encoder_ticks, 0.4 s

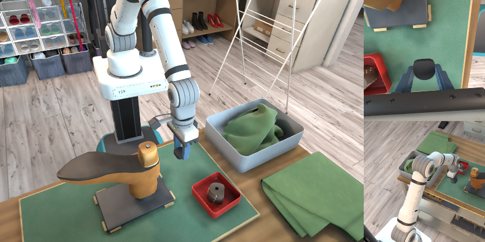R joints -6 39 97 0 44 88, 626 64 82, 1 0 -100, -99 -15 -1, 42. Torso joints 471. Camera 1139 -157 679, -70 30 -64, 37 93 3
1975,2486,3147,2049,2552,3048,42,471

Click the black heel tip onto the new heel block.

2003,2408,3067,2050,2712,3020,26,471
